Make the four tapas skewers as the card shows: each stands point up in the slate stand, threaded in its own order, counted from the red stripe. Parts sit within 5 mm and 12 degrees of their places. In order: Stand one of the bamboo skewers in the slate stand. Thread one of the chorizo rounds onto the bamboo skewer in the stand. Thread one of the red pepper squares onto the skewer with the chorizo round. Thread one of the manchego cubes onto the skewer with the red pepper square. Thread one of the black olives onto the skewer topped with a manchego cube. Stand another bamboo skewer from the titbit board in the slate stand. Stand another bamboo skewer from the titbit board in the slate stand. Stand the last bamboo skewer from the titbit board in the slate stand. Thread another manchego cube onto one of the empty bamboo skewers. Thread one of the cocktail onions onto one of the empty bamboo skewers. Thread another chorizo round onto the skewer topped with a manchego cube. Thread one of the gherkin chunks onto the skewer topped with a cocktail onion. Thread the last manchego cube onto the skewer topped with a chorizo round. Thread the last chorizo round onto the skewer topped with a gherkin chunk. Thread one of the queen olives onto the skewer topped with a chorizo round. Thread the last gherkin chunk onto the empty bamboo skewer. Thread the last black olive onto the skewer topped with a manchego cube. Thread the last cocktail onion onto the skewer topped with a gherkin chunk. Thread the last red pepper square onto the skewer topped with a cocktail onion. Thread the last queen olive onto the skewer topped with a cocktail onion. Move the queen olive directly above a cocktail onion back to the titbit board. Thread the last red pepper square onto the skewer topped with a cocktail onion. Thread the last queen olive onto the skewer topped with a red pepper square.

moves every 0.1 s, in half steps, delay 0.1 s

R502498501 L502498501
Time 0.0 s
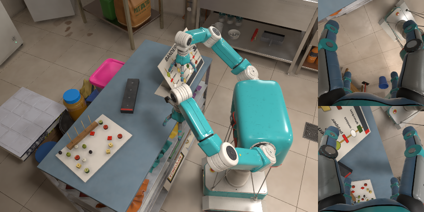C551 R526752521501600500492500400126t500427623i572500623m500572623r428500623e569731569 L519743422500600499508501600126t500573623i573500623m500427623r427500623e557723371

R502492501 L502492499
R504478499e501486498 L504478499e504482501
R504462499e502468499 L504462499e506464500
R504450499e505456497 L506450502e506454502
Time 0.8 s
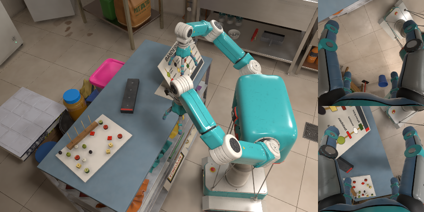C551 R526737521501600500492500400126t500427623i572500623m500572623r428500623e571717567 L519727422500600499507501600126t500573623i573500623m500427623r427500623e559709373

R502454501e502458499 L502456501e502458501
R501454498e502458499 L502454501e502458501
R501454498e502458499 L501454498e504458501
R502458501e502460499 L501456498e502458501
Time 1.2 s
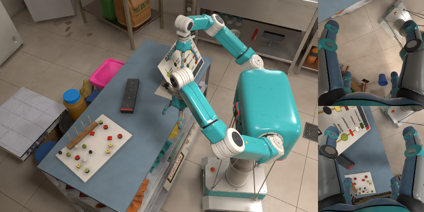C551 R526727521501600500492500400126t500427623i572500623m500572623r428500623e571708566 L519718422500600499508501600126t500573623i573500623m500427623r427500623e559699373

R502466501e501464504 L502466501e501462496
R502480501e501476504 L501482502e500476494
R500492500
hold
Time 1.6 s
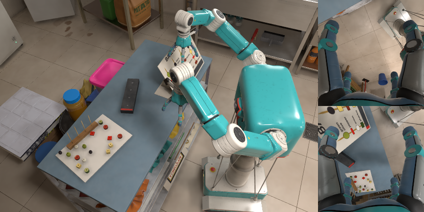C551 R526724521501600500492500400126t500427623i572500623m500572623r428500623e571703567 L519714422500600499508501600126t500573623i573500623m500427623r427500623e559694373

hold
hold
L504494499
B505500495
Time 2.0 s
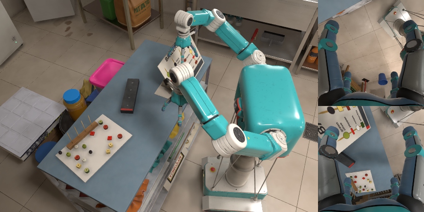C551 R526724521501600500492500400126t500427623i572500623m500572623r428500623e571703567 L519714422500600499508501600126t500573623i573500623m500427623r427500623e559694373

B516500482
R498498501 L496498501 B530499464
B543498449
L492500506 B552497439
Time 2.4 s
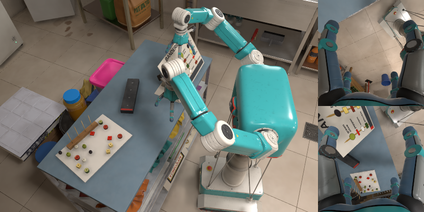C551 R520723531501600500484500401126t500427623i572500623m500572623r428500623e568703573 L504714433500600499516501599126t500573623i573500623m500427623r427500623e540694381

R499498502 L498498501 B556496435
B554494443
B548493458
B537491479
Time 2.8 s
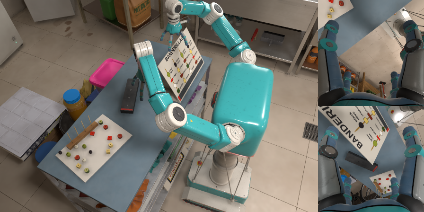C551 R514724556501600500462500407126t500427623i572500623m500572623r428500623e571703585 L477714463500600499537501593126t500573623i573500623m500427623r427500623e501694404

R503494495 B522490501
R506492491 L511492490 B508489514
L513492489 B499489509
B496490488
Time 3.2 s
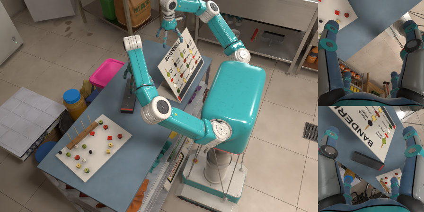C551 R509723557501600500462500407126t500427623i572500623m500572623r428500623e566702587 L472714464500600500537500593126t500573623i573500623m500427623r427500623e496694406

B494490471
R500500506 L498500508 B491490457
B489490445
B489488435
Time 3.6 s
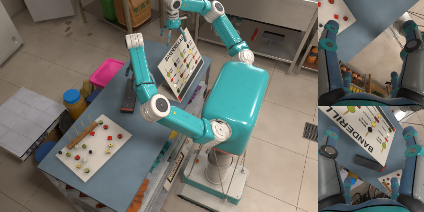C551 R519723562501600500455500411126t500427623i572500623m500572623r428500623e578703587 L474714473500600499545501589126t500573623i573500623m500427623r427500623e493694412

B488487427
R499500504 B486486419
L499498502 B485485410
B485483402
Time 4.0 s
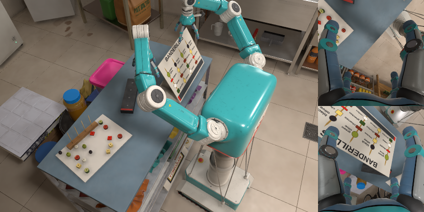C551 R540724569501600500440500420126t500427623i572500623m500572623r428500623e602703584 L480714489500600499559501580126t500573623i573500623m500427623r427500623e489694426

B485481396
R501498502500502500500 B485479392
L502496501 B486477390
B488475392
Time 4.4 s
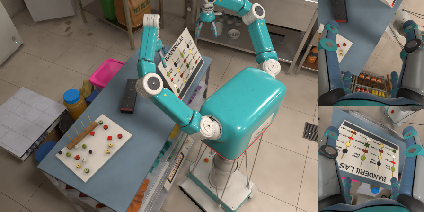C551 R569723573501600500423500436126t500427623i572500623m500572623r428500623e633703573 L493714509500600499576501565126t500573623i573500623m500427623r427500623e487694446

B489472395
B490471396
B491469400
B492466408
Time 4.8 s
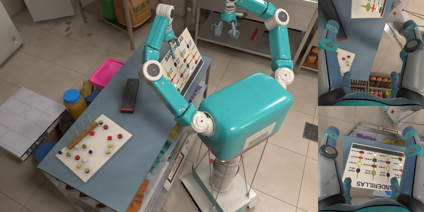C551 R597723572501600500411500455126t500427623i572500623m500572623r428500623e659703558 L508714526499600500589501546126t500573623i573500623m500427623r427500623e488694466

B493464417
B494462423
R500496500 B495460436
L500498500 B496458453
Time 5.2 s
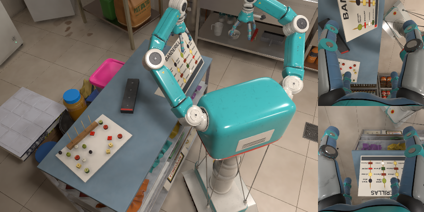C551 R617723568500600499404500471126t500427623i572500623m500572623r428500623e676703543 L522714539499600500595501530126t500573623i573500623m500427623r427500623e491694483

R496496499500498500500 B497457462
R499496498 B499455477
hold
L500498500
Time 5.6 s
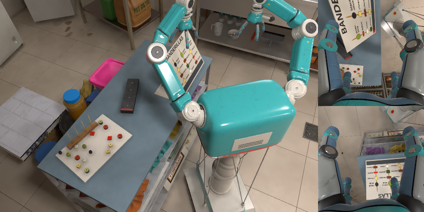C551 R626724567500600499402500479126t500427623i572500623m500572623r428500623e683703536 L529714545499600500598501521126t500573623i573500623m500427623r427500623e493694492

R497496497 L495496495
hold
hold
hold
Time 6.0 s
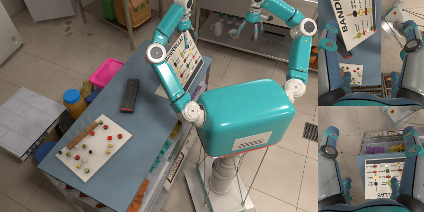C551 R623723567500600499403500477126t500427623i572500623m500572623r428500623e681703538 L526714543499600500597501524126t500573623i573500623m500427623r427500623e492694489

hold
hold
hold
hold
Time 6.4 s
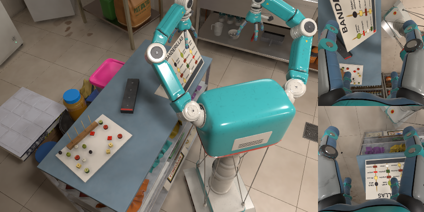C551 R623724567500600499403500477126t500427623i572500623m500572623r428500623e681703538 L527714544499600500597501523126t500573623i573500623m500427623r427500623e492694490

L483504487t500498501i497500501m500503501r503500501e482498483 B500500501
L460514479t500493502i489500503m500511503r511500503e464496464
L436522467502502499500t500495500i495500500m500505500r505500500e451494444
L418526458t500493499i497500499m500503499r503500499e441498427
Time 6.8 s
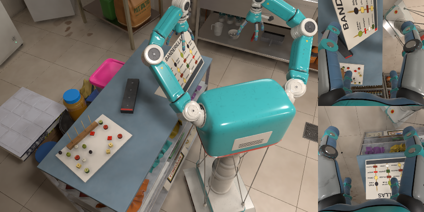C551 R623724568500600499403500477126t500427623i572500623m500572623r428500623e681703538 L519717540500600500597500523120t500567625i566500625m500434625r434500625e486693483

L412530450500502500500t500499498i500500498m500500498r500500498e438510430
L409532452500504500500t500495499i494500499m500506499r506500499e438524438
L408534455t500495501i495500501m500505501r505500501e439534439
L409532454500502500500t500488502i481500502m500519502r519500502e446536438
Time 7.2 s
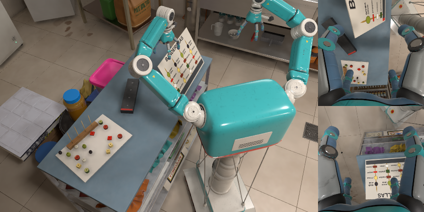C551 R623724567500600499403500477126t500427623i572500623m500572623r428500623e681703538 L499725530500600501598500521110t500562623i562500623m500438624r438500623e472698468

L409532452t500496500i496500500m500504500r504500500e452536440
L409530452500502500500t500493499i493500499m500507499r507500499e458536439
L409532452500504500500t500495499i495500498m500505498r505500498e464536441
L409532454t500493500i495500499m500505499r505500499
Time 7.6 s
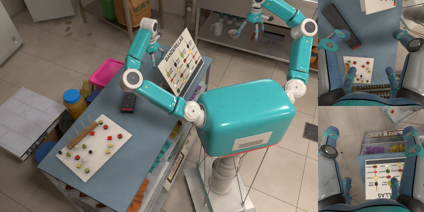C551 R624723567500600499403500477126t500427623i572500623m500572623r428500623e681703538 L479733520500600501598499519091t500553623i552500624m500448624r448500624e463706454

L409532454499502502500t500493500i496500500m500504500r504500500
L409530454499502502500t500492500i492500500m500508500r508500500
L409530454t500492500i490500500m500510500r510500500
L409532454500502500500t500493500i492500500m500508500r508500500
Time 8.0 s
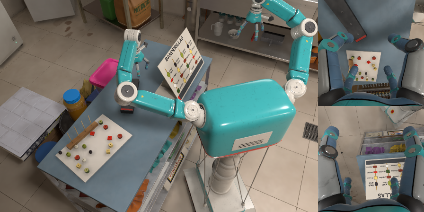C551 R624723567500600499403500477126t500427623i572500623m500572623r428500623e681703538 L460740510500600500598500518074t500544623i544500623m500456623r456500623e458714443

L409532454500504500500t500491500i495500500m500505500r505500500
L409532454t500492500i492500500m500508500r508500500
L409532454t500497499i495500499m500505499r505500499
L409532454501502502500t500489497i483500496m500517496r517500496
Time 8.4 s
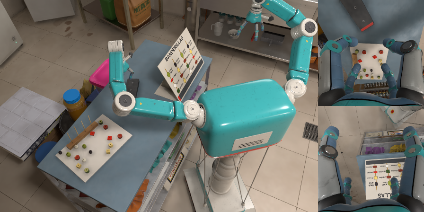C551 R624723567500600499403500477126t500427623i572500623m500572623r428500623e681703538 L437749499500600500599500516057t500535623i535500623m500465623r465500623e456719434

L409532454501504502500t500495500i494500500m500506500r506500500
L409532452t500490501i490500501m500510501r510500501
L409532454500502500500t500493501i494500501m500506501r506500501
L409532454t500493498i489500497m500511497r511500497
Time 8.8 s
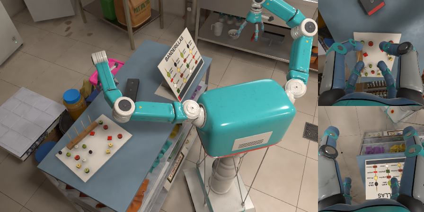C551 R624723567500600499403500477126t500427623i572500623m500572623r428500623e681703538 L417757488501600500599499513035t500524623i524500623m500476623r476500623e456722430

L411532454499502502500t500497500i498500500m500502500r502500500
L411532454499504502500t500496501i497500501m500503501r503500501
L412534456t500498501
L417536460t500495501i496500501m500504501r504500501
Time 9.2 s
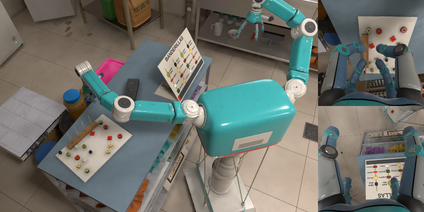C551 R624723567500600499403500477126t500427623i572500623m500572623r428500623e681703538 L400764480501600500599499512028t500520623i521500623m500479623r479500623e455723434

L432536466501502502500t500495498i494500498m500506498r506500498e495502542
L449536474t500485492i479500489m500521489r521500489
L469526484t500495498i494500497m500506497r506500497
L486522490t500492497i489500495m500511495r511500495
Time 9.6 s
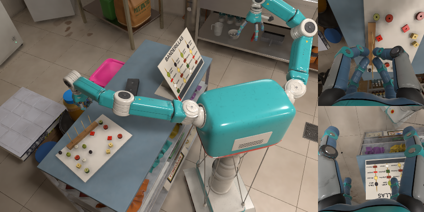C551 R624723567500600499403500477126t500427623i572500623m500572623r428500623e681703538 L389772474500600500599500511004t500509619i508500618m500492618r492500618e454724443

L495510497t500508504i509500505m500491505r491500505
hold
Lt500507503
hold
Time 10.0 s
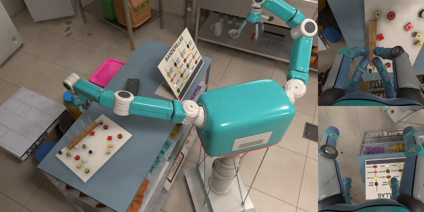C551 R624723567500600499403500477126t500427623i572500623m500572623r428500623e681703538 L388773474500600500599500511019t500517623i516500622m500484623r484500622e454725443

hold
hold
hold
L501494498
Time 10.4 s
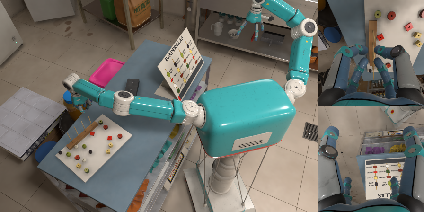C551 R623723567500600499403500477126t500427623i572500623m500572623r428500623e681703538 L388773474500600500599500511021t500517623i516500623m500483623r484500623e454725443

hold
hold
L502496499
hold
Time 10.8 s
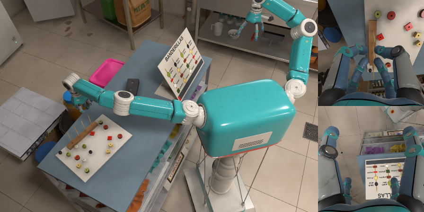C551 R623723567500600499403500477126t500427623i572500623m500572623r428500623e681703538 L388773474500600500599500511021t500517623i516500623m500483623r484500623e454725443

L503504497
L505520495
L508542494
L510562492
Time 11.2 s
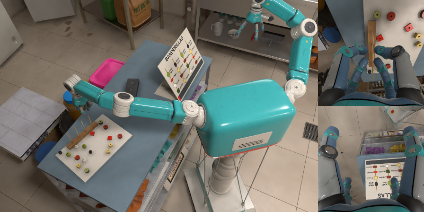C551 R623723567500600499403500477126t500427623i572500623m500572623r428500623e681703538 L389778473500600500599500511021t500517623i516500623m500483623r484500623e454725439

L508572494
L503572495
L501562498
L500548500500500500500
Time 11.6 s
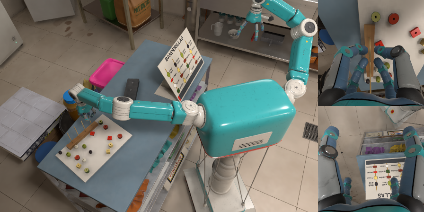C551 R623723567500600499403500477126t500427623i572500623m500572623r428500623e681703538 L390794472500600500599500511021t500517623i516500623m500483623r484500623e453728438

L498534499t500495500i496500500m500504500r504500500
L499522498
L501510498t500495500i496500500m500505500r504500500
Lt500495500i495500500m500505500r505500500
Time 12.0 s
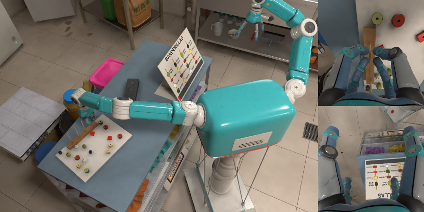C551 R623723567500600499403500477126t500427623i572500623m500572623r428500623e681703538 L390800472500600500599500511012t500512623i513500623m500487623r487500623e453730439

Lt500495500m500505500
Lt500495500i495500500m500505500r505500500
Lt500495500i495500500m500505500r505500500
Lt500495500i495500500m500505500r505500500
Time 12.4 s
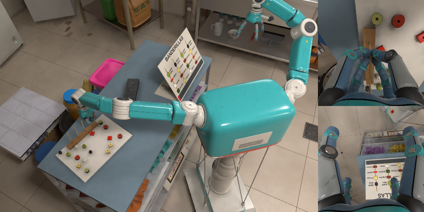C551 R623723567500600499403500477126t500427623i572500623m500572623r428500623e681703538 L390800472500600500599500511003t500507624i509500623m500491624r491500624e453730439

Lt500499500i494500500m500501500r506500500
Lt500498498i497500498m500504498r503500498
L500484500
L500466500
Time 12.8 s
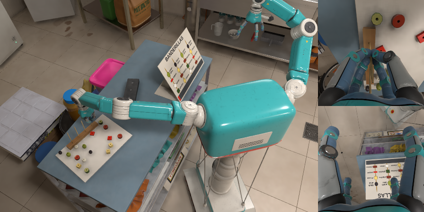C551 R623723567500600499403500477126t500427623i572500623m500572623r428500623e681703538 L390799473500600500599500511001t500507623i507500624m500492624r493500624e453729439

L501440498500502500500t500498499
L502420499i498500499
L517420521500508500500
L534436552500516500500
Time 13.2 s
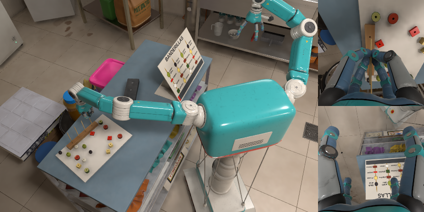C551 R623723567500600499403500477126t500427623i572500623m500572623r428500623e681703538 L391784474500600501600500508001t500507623i508500623m500492624r492500623e454726437

L550460577500520500500
L557482589498520499500
L561494592498520499500
L561496592500520500500e503488538
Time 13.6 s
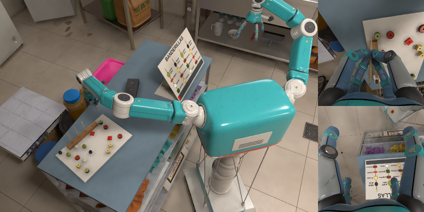C551 R623723567500600499403500477126t500427623i572500623m500572623r428500623e681703538 L404780495500600500600500491001t500507623i508500623m500492624r493500623e454725441

L561496592502520501500e502486546
L561496592501520498500
L561498592501520498500
L559496592500520500500
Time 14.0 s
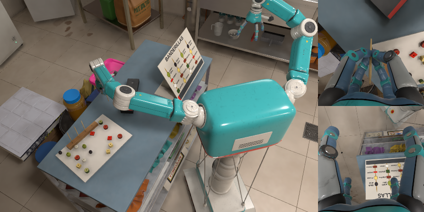C551 R623724567500600499403500477126t500427623i572500623m500572623r428500623e681703538 L416780513500600500598500478001t500507623i508500623m500492624r493500623e455722452

L559496590502520501500
L561496590502520501500
L561496592500520500500
L561496592500520500500
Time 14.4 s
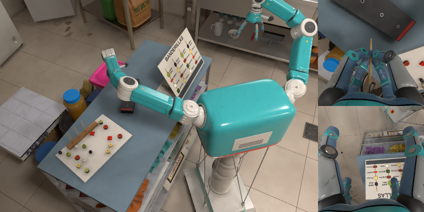C551 R623723567500600499403500477126t500427623i572500623m500572623r428500623e681703538 L430780536500600500592500462001t500507623i508500623m500492624r493500623e458722467

L561496592500520500500
L559498590502520501500e540502585
L553510582502520501500e541510579
L545524572502518501500
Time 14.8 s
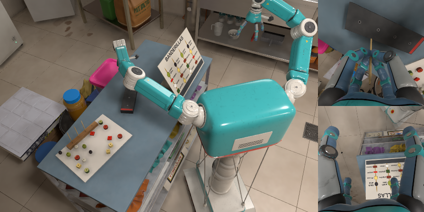C551 R623723567500600499403500477126t500427623i572500623m500572623r428500623e681703538 L441781553500600500587500450001t500507623i508500623m500492624r493500623e467724485

L532538545500512500500
L514542518
L502534501
L499524498
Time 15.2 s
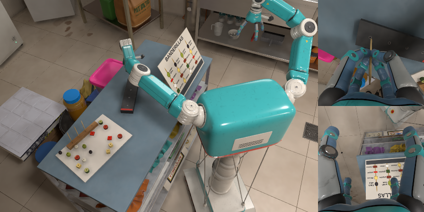C551 R623723567500600499403500477126t500427623i572500623m500572623r428500623e681703538 L445790559500600500584500445001t500507623i508500623m500492624r493500623e469729491

R501498498 L501512498
hold
hold
hold
